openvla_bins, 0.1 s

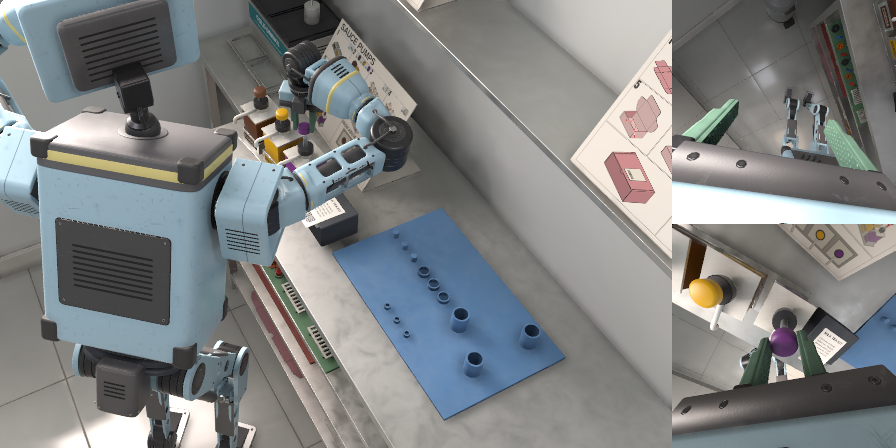R -81 -252 1984, -1 65 76, 97 19 -16, 33. L -575 -359 1839, -1 65 76, 97 18 -14, 110. Base. Camera 1578, 1 -65 -76

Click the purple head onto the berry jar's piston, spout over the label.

129 130 132 127 127 129 1 128 128 128 128 128 128 255 128 128 128
